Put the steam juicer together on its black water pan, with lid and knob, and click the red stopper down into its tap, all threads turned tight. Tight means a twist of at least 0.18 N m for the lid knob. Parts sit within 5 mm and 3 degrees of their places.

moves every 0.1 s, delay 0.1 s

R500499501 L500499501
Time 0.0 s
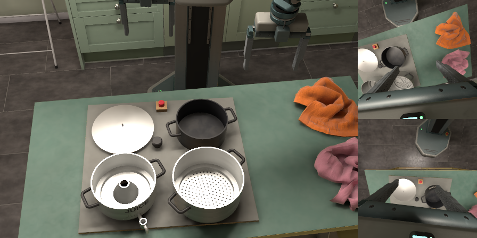C551 R478716512500600500600500499128e401661544 L567710469500600500600500499128e626657529

B502501495
B507502481
B513503463
B519504449
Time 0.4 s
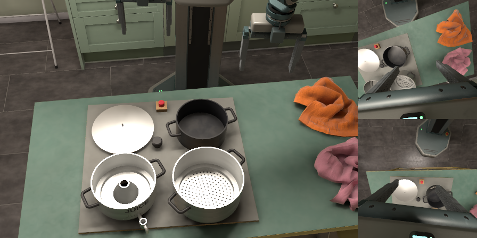C551 R473715513500600500600500493128e397661548 L559709464500600500600500493128e621657520

B522505440
B523505437
B521504440
B518504450
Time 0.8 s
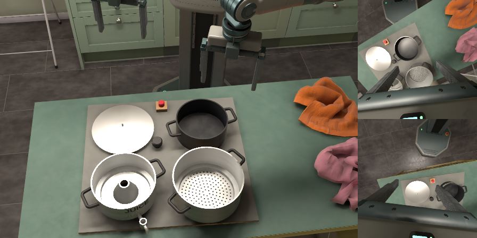C551 R453716513500600500597500475128e385661563 L529710450500600500597500475128e600657496

B512503465
B506502483
hold
hold
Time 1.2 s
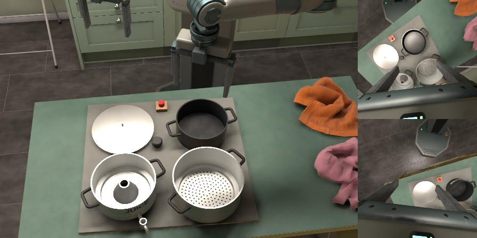C551 R446716516500600500595500469128e381661569 L518710448501600500595500469128e592657488

R502499501
hold
hold
R502499497500502500460 L502501498500498500460
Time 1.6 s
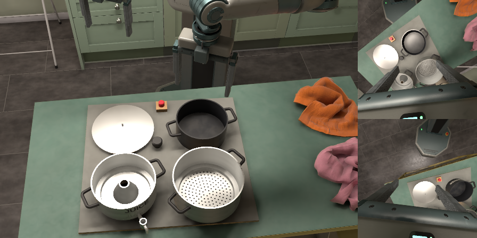C551 R446716516500600500595500469128e381661569 L518710448500600500595500469128e592657488

R505499494500504500460 L506503496500496500460
R510500487500509500460 L512511488500495500460
R515503479500514500468 L518521479500494500460
R520509470500519500500 L524532470500493500460
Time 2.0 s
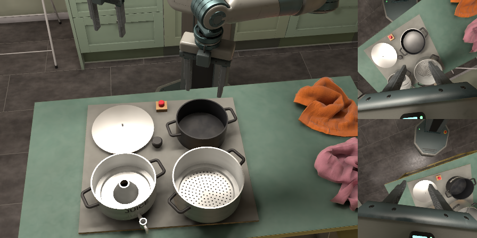C551 R448716513500600500593500463062e383661567 L520712446500600500596500473061e593658487

R523516464500522500500 L529541463500493500500
R525524460499524500500e527502465 L532546461500493500500
R526530459499524500500e528505464 L533548460499494500500
R527537458499524500500e529509462 L533548460499494500500
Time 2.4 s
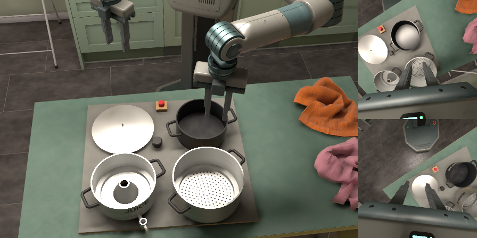C551 R457723499500600501578500438056e393661554 L531728431500600501598500482036e598668484

R527542458499524500500 L532548460499494500500
R527546458499524500500 L532548460499494500500
R526549458499524500500 L531549461499494500500
R526550458499524500500 L528545465499494500500
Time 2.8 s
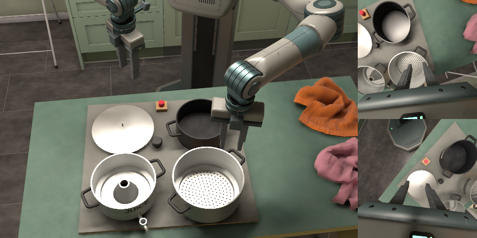C551 R466738484500600501558501419056e403666541 L542744417500600501599500489036e600679481

R525551459499524500500 L524539470499494500500
R525552460499523500500 L518529478499495500500
R525552460499523500500e538531467 L512519486499496500500
R525551460498524500500e540531469 L506510493
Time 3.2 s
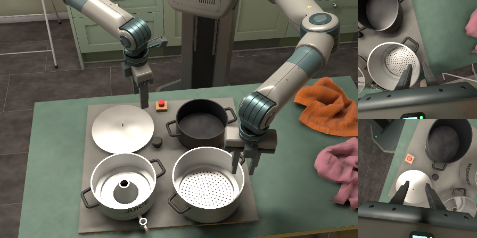C551 R474756470500600501534501406056e415676529 L549756408500600500600500495036e598686479

R524548461498524500500e542532471 Le492502498
R522542464498522500500
R519535469499519500500
R513525477499515500500
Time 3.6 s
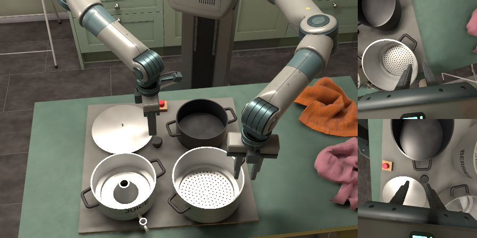C551 R482770459500600501511501401056e425683523 L550757407500600500600500496036e598686479

R509516485499510500500
hold
hold
hold
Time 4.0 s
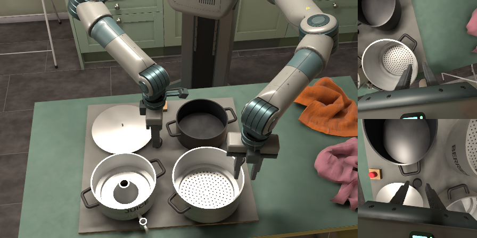C551 R485775453500600501499501400056e433689519 L549757407500600500600500496036e598686479

R500499501
hold
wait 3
R499498503 L499497503
L499497504
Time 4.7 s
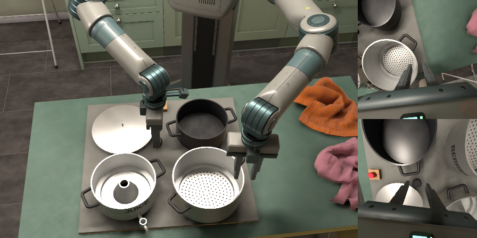C551 R485775453500600500499500400056e433689519 L549757407500600500600500496036e598686479

R499498503
hold
hold
hold
R499506502500501499500
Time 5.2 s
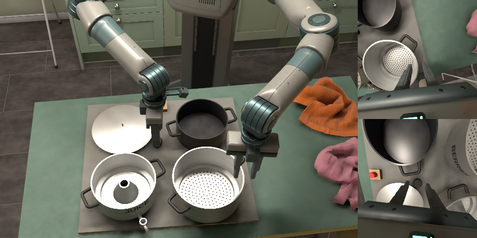C551 R485775454500600500499500400056e433688519 L549757408500600500600500496036e598686479

R499514502
R499520502
R500520501
R500514501
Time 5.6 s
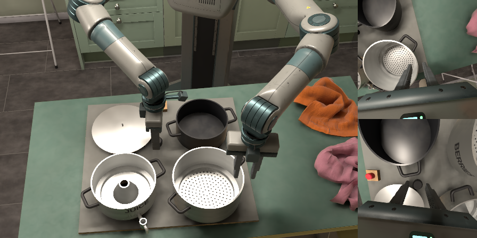C551 R485781454501600500499500400056e432692518 L549757408500600500600500496036e598686479

R500508501
hold
L499498502
hold
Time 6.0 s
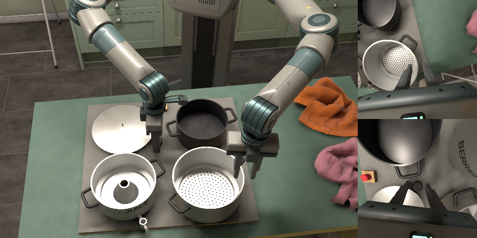C551 R485783454501600500499500400056e432693518 L549757408500600500600500496036e598686479

R499499502499500500460
R499499502499501500460
R499499502500501500460
R500499501500500500490
R500496501500499500490
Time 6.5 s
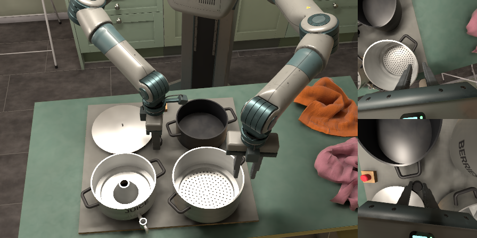C551 R485783454500600500498500400033e432693518 L549757408500600500600500496036e598686479

R499490502500498500490
R495481504500495500500
R489470507500490500500
R478465513500485500500
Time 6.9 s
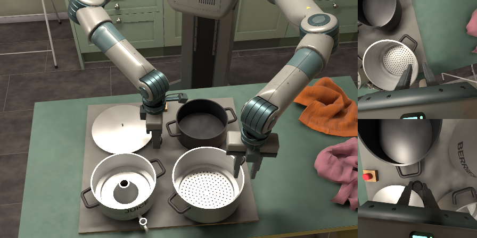C551 R484779454500600500502500400033e430690519 L549757408500600500600500496036e598686479

R464466521500481500500
R451473527500479500500e454483524
R443484531500478500500e448488529
R444493531501478500500
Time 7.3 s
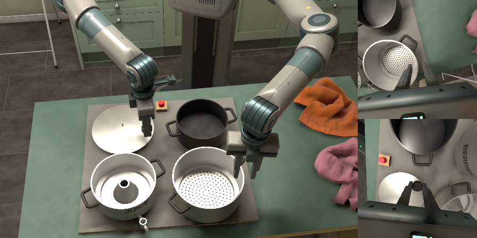C551 R475770459500600499520499402033e420685524 L549757408500600500600500496036e598686479

R452500527501480500500
R466503520501484500500
R479503512501489500500
R489502507500493500500
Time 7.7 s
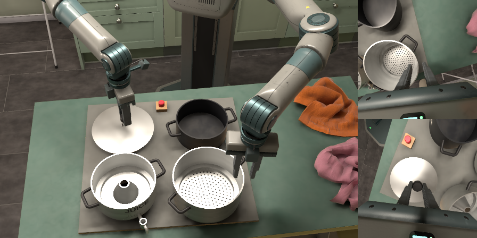C551 R457769468501600500544500410033e404684534 L549757408500600500600500496036e598686479

R495501504500496500500
hold
hold
hold
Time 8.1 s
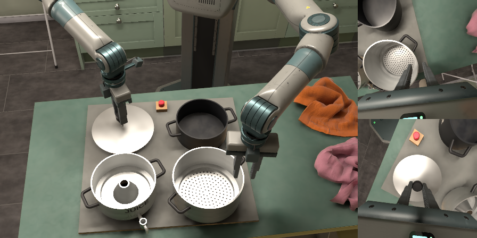C551 R455770469501600500548500412033e402684535 L549757408500600500600500496036e598686479

R500504501
R500510501
R500514501
R500514501
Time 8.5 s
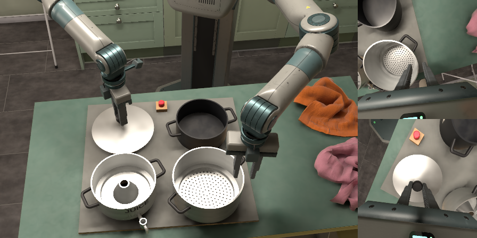C551 R455772469501600500548500412033e402686535 L549757408500600500600500496036e598686479

R500513502
R500510502500502500500
R500507502500516500500
R500503501500532500500
